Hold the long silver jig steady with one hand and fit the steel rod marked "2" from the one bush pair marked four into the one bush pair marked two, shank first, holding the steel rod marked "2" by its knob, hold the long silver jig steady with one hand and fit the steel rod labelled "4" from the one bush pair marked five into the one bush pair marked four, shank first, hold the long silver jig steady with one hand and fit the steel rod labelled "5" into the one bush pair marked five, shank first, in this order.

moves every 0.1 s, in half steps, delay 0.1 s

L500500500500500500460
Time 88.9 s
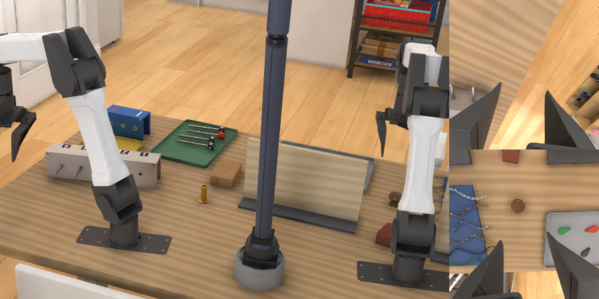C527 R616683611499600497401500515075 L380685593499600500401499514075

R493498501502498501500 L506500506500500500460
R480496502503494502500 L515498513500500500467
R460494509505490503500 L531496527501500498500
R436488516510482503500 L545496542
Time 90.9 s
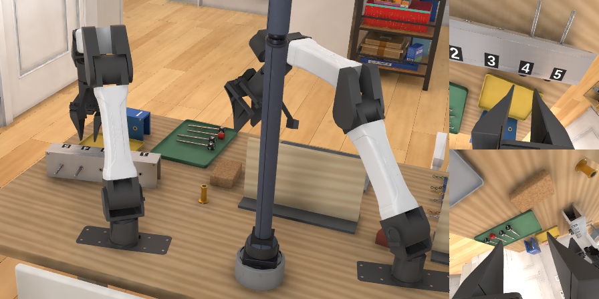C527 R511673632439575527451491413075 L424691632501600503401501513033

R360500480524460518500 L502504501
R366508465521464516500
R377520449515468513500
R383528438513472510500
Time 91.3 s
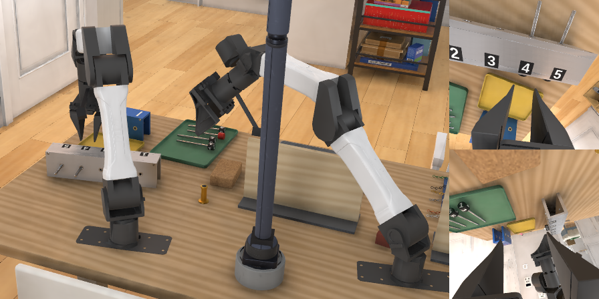C527 R485674626426563521474501404075 L424691632501600503401501513033

R399534435508476507500
R418536437503482502500
R442530448500488500500
R462520467500492500500
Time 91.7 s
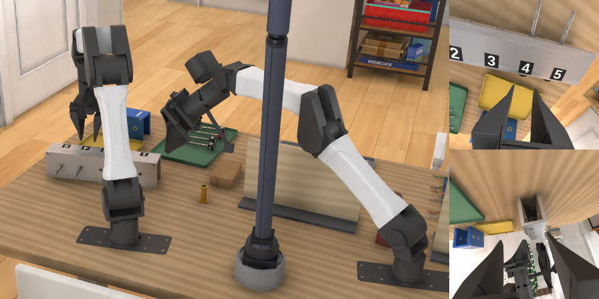C527 R470679616422561514485504401075 L424691632501600503401501513033

R477512480
R491506492
hold
hold
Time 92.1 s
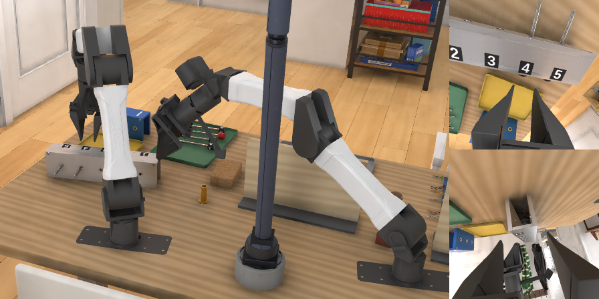C527 R466681612421561512488504401075 L424691632501600503401501513033

R498504499500500500500
R494500499501500503500 L501508498500500500500
R488500500502500508500 L502514497502500501500
R478514502501502510500 L504528493501502503500
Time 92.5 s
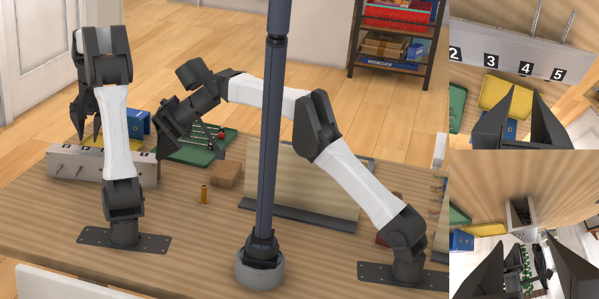C527 R465682612420559512488504401075 L424692632501600503401500514033

R472528500501502510500 L503536490499502502500
R472530500 L502534492
R477530503 L501526494
R484528504501500503500 L499522495
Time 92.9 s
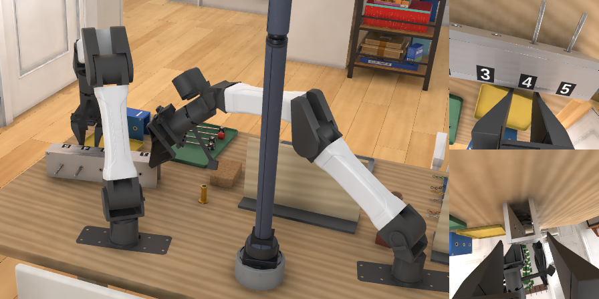C527 R461687612418556513487504401075 L424698630500600503401500514033

R487526502 L499520495
R493520501500500500500 L498514496500500500500
hold
hold
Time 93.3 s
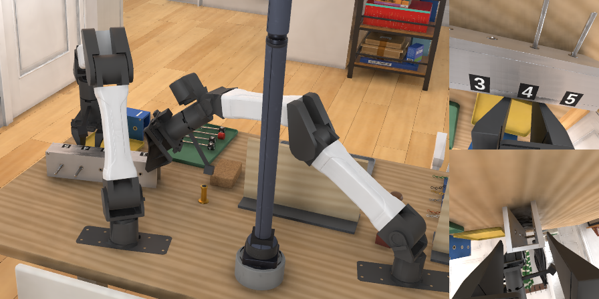C527 R459689613417555514486505401075 L424702630500600503401500514033

R497510498500500500460 L499502497497500501467
R498510499500500500460
R501510498499500497460 L497502498
R501508498499502497490 L495500501502500501500
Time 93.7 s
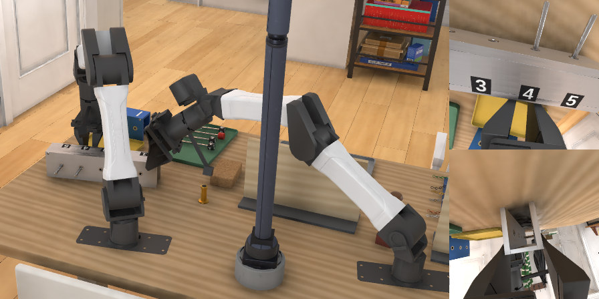C527 R459689613417554513487504401052 L424702629501600502401500514019

R502508501499502497490
R502508501501502498490
hold
hold
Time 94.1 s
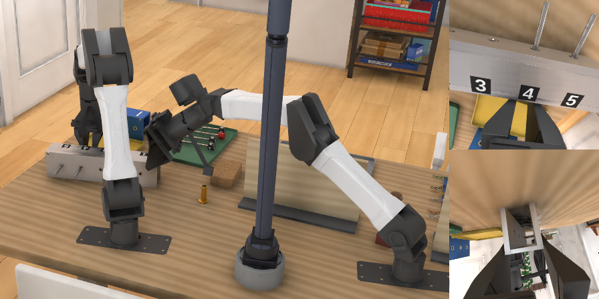C527 R459689613417554513487504401053 L424702629501600502401500514018

hold
hold
L501500514
L505502531
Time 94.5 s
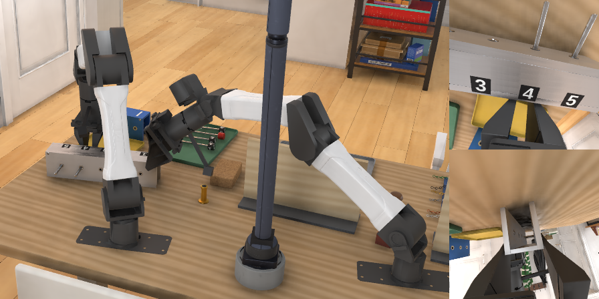C527 R459689613417554513487504401053 L424702629501600502401500514018

L506502545502500501500
L508500555
L509500561
L509500565
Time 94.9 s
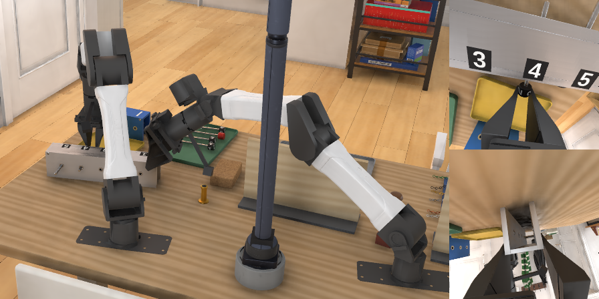C527 R459689613417554513487504401053 L425702638501600503401500515018

L508500562
L508500562497500501500
L508502558
L514500556
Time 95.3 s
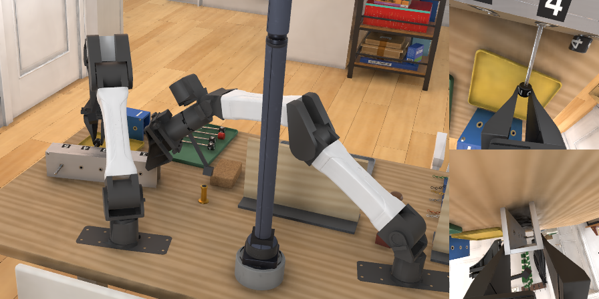C527 R459689613417554513487504401053 L427702650500600502401500515018

L532496541502500501500
L553496524
L568498506501500498500
L572500495
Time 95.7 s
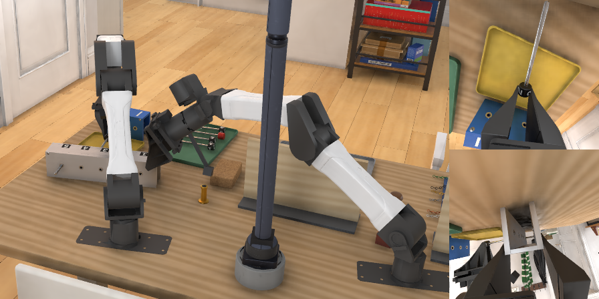C527 R459689613417554513487504401053 L434702657500600502401500515018

L572496491
L569494491
L560492493
L544494491
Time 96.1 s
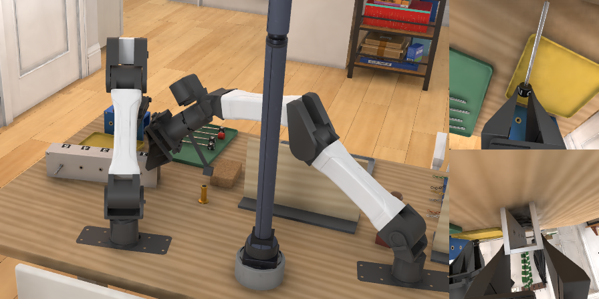C527 R459689613417554513487504401053 L448702656501600502401501515018

L526494487501498503500
L511496485
L501494489
hold
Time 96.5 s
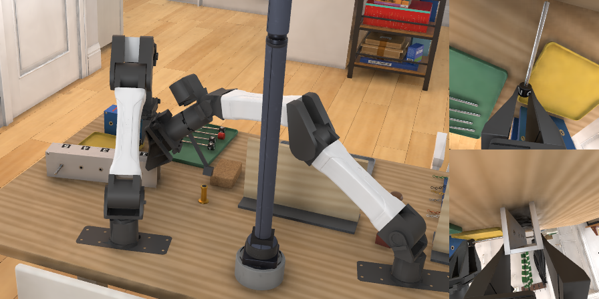C527 R459689613417554513487504401053 L452702654500600502401500514018

hold
hold
L494494494500500504500
L490492490501500507500
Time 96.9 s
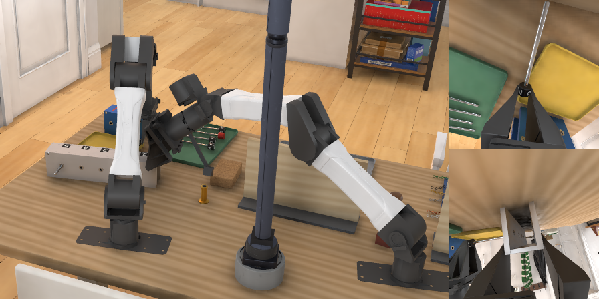C527 R459689613417554513487504401053 L453702653500600502401500514018

L492492491
L495494493501500503500
L498494492
L497496485498500503500
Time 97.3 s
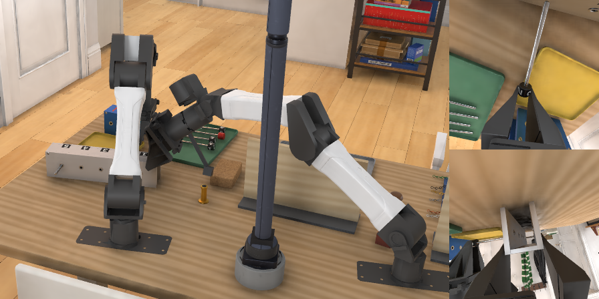C527 R459689613417554513487504401053 L451702652497600502401497514018

L495500476492502502500
L487506470486500504500
L497504468485500503500
L502500471487498499500
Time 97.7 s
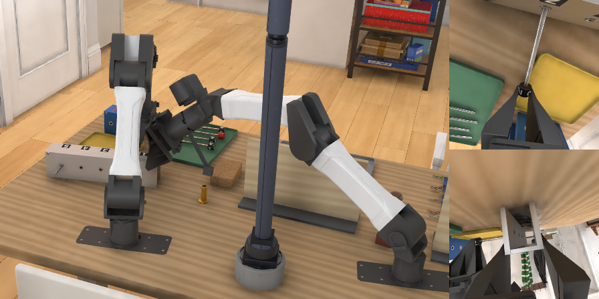C527 R459689613417554513487504401053 L451703649496600498401497514018

L496494475490498501500
L493488475494500503500
L492488482498500503500
L497490489503500502500
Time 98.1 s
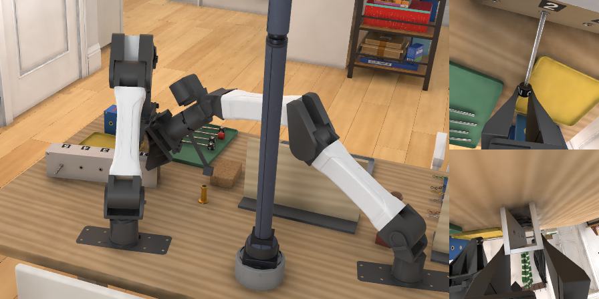C527 R459689613417554513487504401053 L451703648496600498401497514018

L496490491503500502500
hold
hold
L497494494
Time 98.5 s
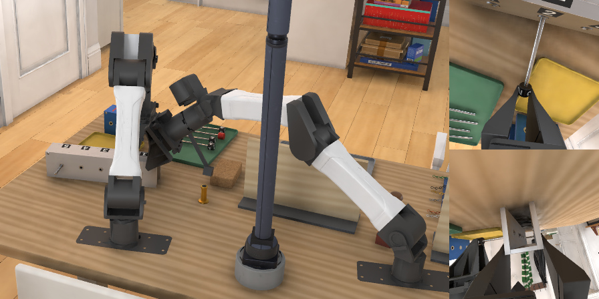C527 R459689613417554513487504401053 L451702648496600501401496514018

L496494491
L492492482499500497500
L493492468499500495500
L491494460
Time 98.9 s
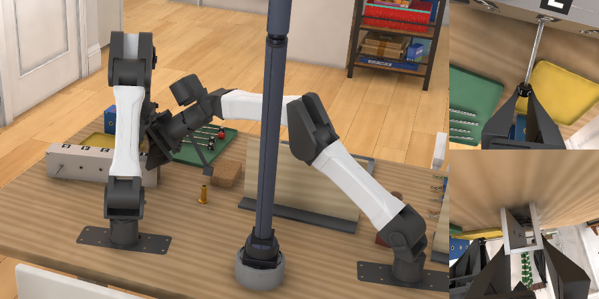C527 R459689613417554513487504401053 L450702646498600501401498514018

L489494455
L490496457495502501500
L491496460492502502500
L490496462492500502500
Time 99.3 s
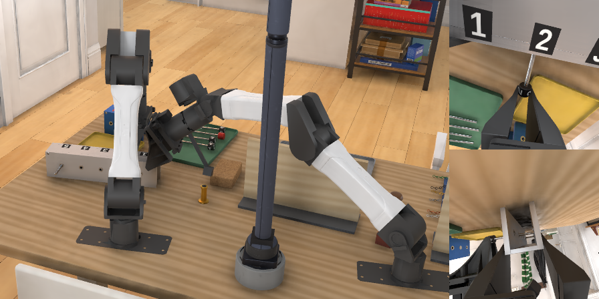C527 R459689613417554513487504401053 L450702639499600500401499514018

L489498455492498502500
L489500455
hold
hold
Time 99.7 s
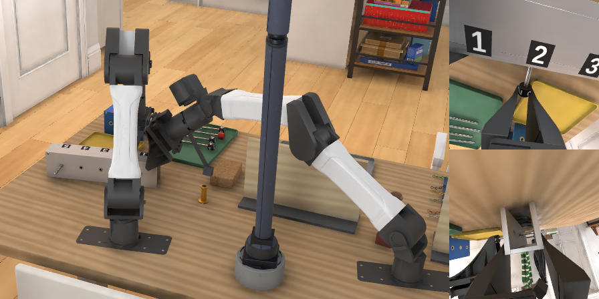C527 R459689613417554513487504401053 L449702636499600501401499514018

hold
L491498472492500502500
L490496465495500501500
L489496455
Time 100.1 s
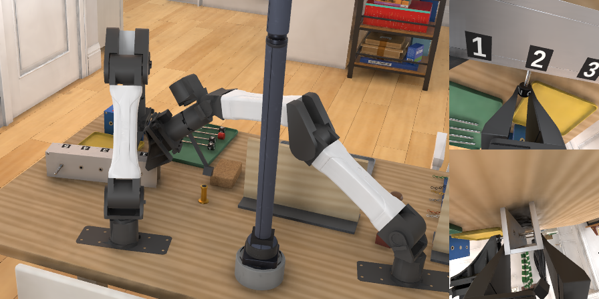C527 R459689613417554513487504401053 L449702635499600501401499514018

L489496447
L490498448
L491498456
L491498463
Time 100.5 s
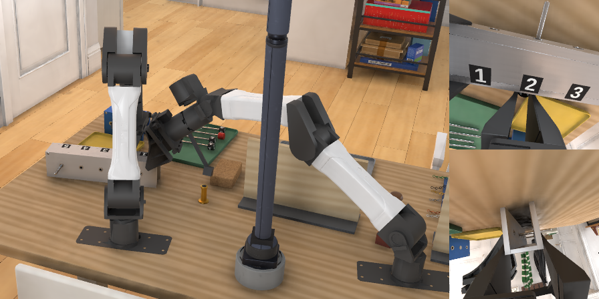C527 R459689613417554513487504401053 L448702628500600501401500514018

L493498468
L493498475
L493498480
hold
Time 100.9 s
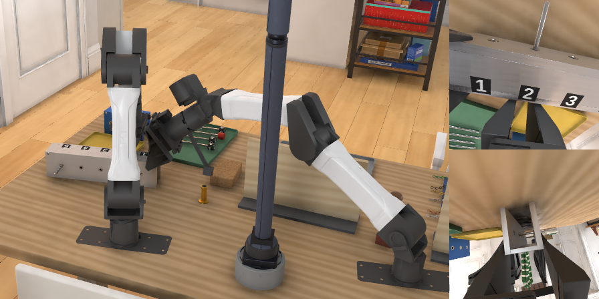C527 R459689613417554513487504401053 L448702626500600502401499514018

hold
L494496490497500501514
L497494498502500501500
L499484502
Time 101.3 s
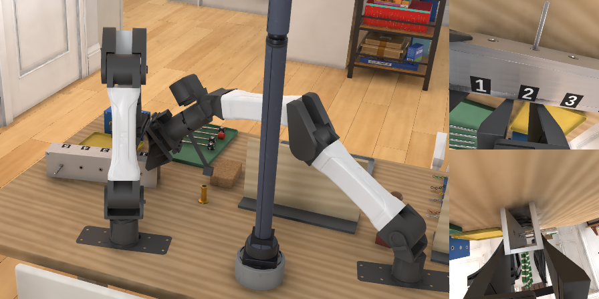C527 R459689613417554513487504401053 L448702626500600503401500514032

L498472503
L493454508501500503500
L482446511
L456462509501500503500
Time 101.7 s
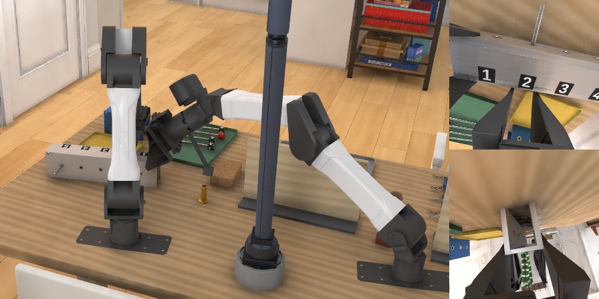C527 R459689613417554513487504401053 L447695627499600503401499514032

L424484508
L401500508
L391502509501500503500
L390502511501500505500
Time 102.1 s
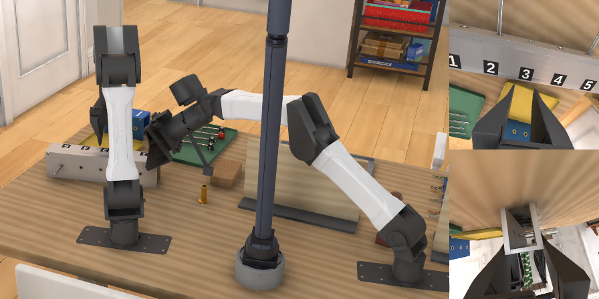C527 R459689613417554513487504401053 L433693629498600503401498514032

L396502512502500504500
L413514510502500504500
L436526507
L464538498
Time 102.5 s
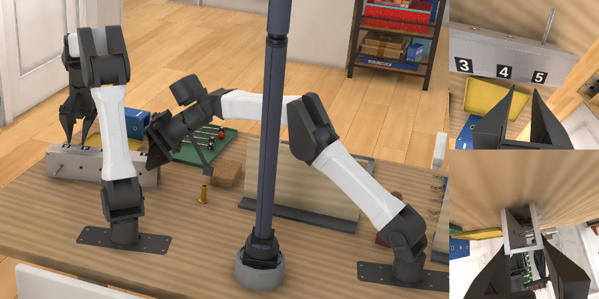C527 R459689613417554513487504401053 L414694631495600505401494513032

L484544496
L496538495
L498528496498500499500
L498516499
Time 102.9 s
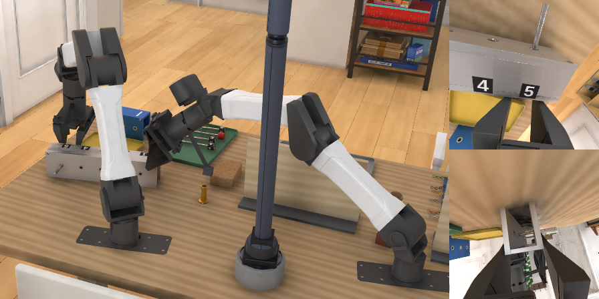C527 R459689613417554513487504401053 L411701631495600505401494513032

hold
L499506497
L499506497498500499467
hold
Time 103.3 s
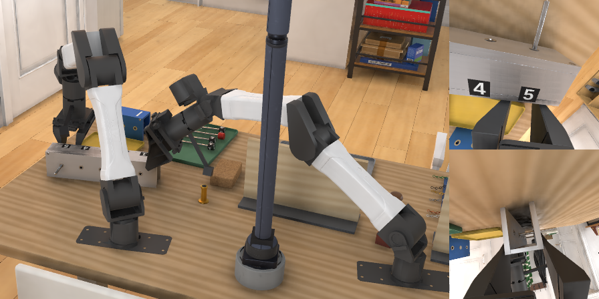C527 R459689613417554513487504401053 L411702631495600505401494513032

L499504497
hold
hold
hold
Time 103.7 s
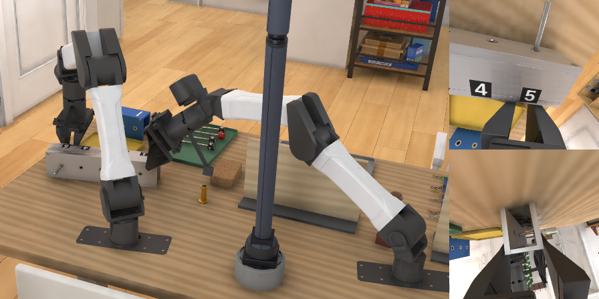C527 R459689613417554513487504401053 L412702631496600504401495513018

L501502514502502501500
L505500531
L504500546
L506500559502500501500
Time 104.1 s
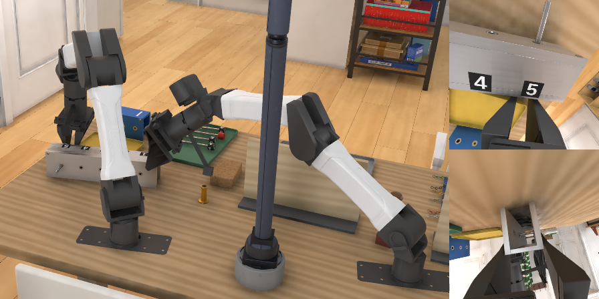C527 R459689613417554513487504401053 L412702634496600505401495514018

L506500566
L508500567501500503500
L506498566
L507498561499500502500
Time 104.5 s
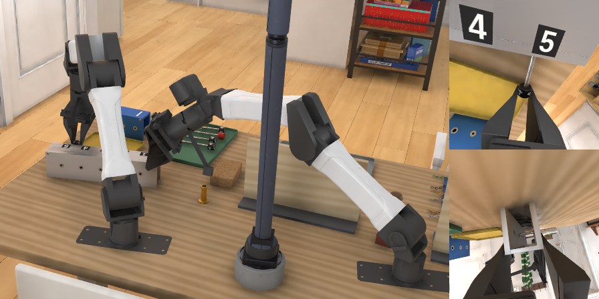C527 R459689613417554513487504401053 L414702646495600505401494514018

L508500562
L516500560
L537496540
L556492516501500498500
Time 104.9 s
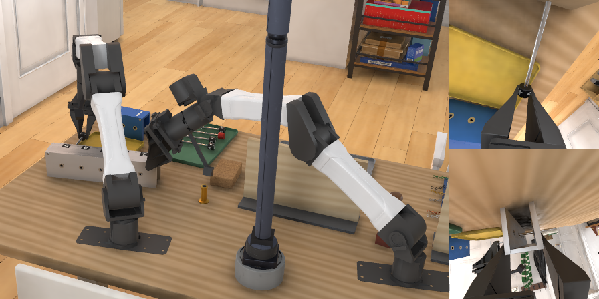C527 R459689613417554513487504401053 L416702658495600505401494514018

L561494498
L550502489499500497500
L529498489500500500500
L510492490501500503500
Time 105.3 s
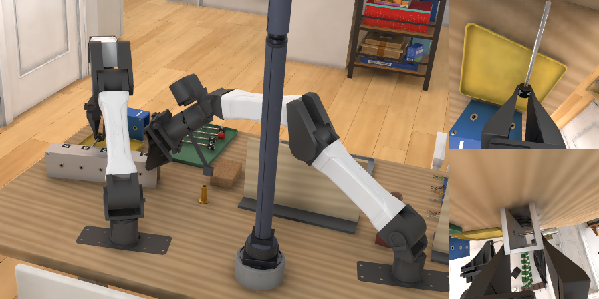C527 R459689613417554513487504401053 L427703657497600504401496514018

L504490493502500504500
R502508501 L500492496
hold
hold
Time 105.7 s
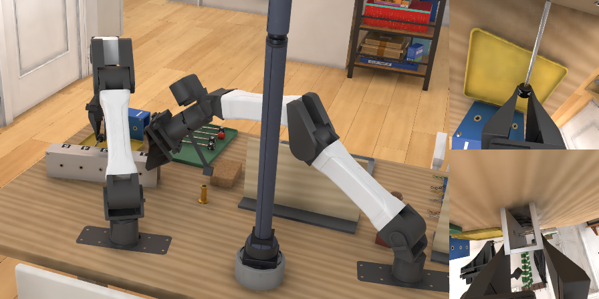C527 R459690613417554513487504401053 L427702656495600505401495514018

L500494496
L497494489500500504500
L497496485
L494496483498498503500
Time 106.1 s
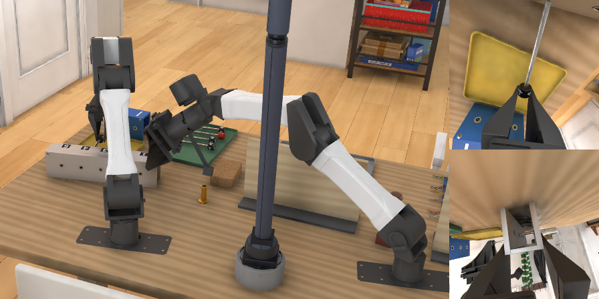C527 R459689613417554513487504401053 L427702654494600504401493514018

L494500478494500503500
L491504472486500504500
L498504471486498501500
L502500476489496499500
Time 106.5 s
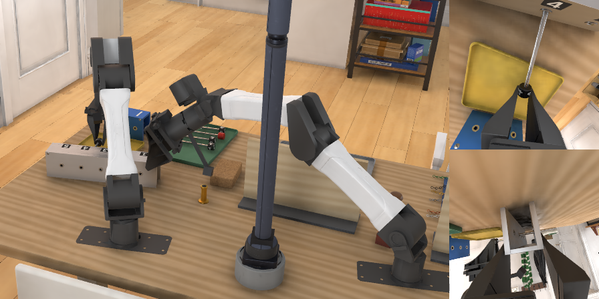C527 R459689613417554513487504401053 L426703651493600499401493514018

L497492477493498501500
L492486477495498504500
L496488484500500504500
L499490490504500505500
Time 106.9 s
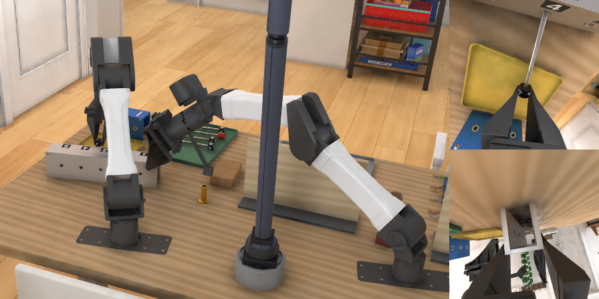C527 R459689613417554513487504401053 L426703651493600501401493514018

L497490494
hold
L497492494499500502500
L499492495
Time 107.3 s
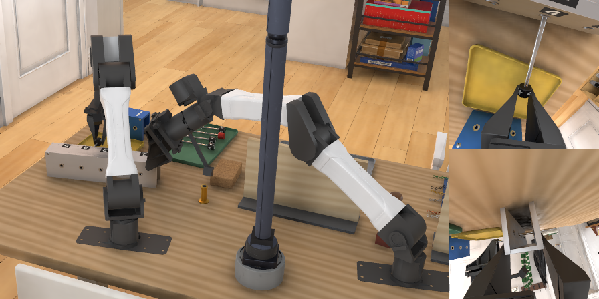C527 R459689613417554513487504401053 L426703651492600503401491514018

hold
L496494491
L495494481501498498500
L495494472500500496500
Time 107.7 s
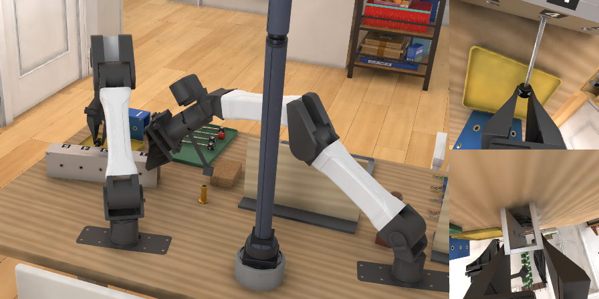C527 R459689613417554513487504401053 L426702650492600503401491514018

L494494462
L493494459497500498500
L492494458495500501500
L491494460492500502500
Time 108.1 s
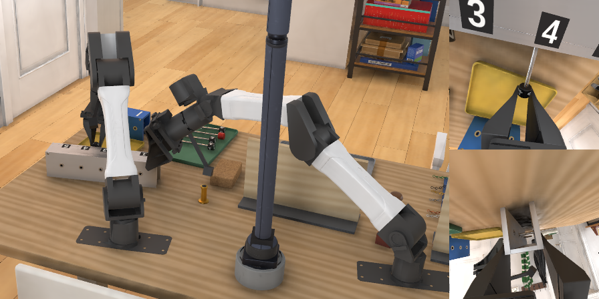C527 R459689613417554513487504401053 L425702643494600502401494514018

L491494463
L491496456492498502500
L489498455
hold
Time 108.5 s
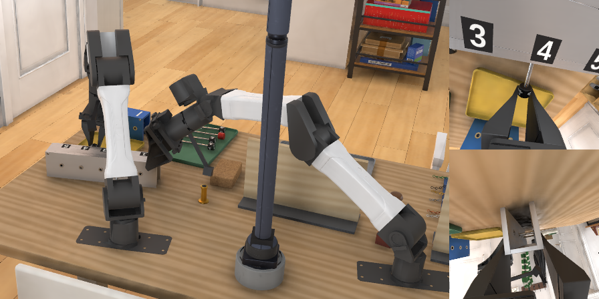C527 R459689613417554513487504401053 L425702640494600504401493513018

hold
hold
L494498471493500501500
L494498467
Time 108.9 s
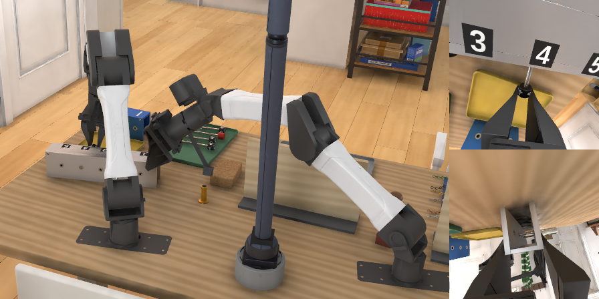C527 R459689613417554513487504401053 L425702640494600504401493513018

L492498454496500500500
L493498443
L493498443
L495498453
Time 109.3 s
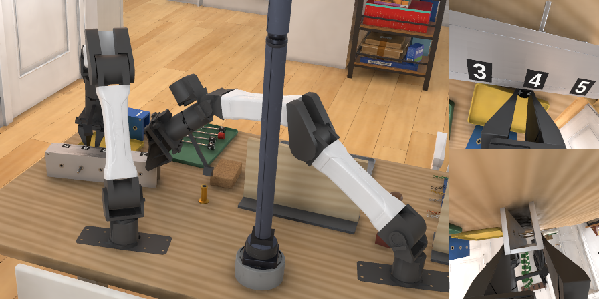C527 R459689613417554513487504401053 L424702633495600504401494514018

L496496463
L495498469
L497498477
hold
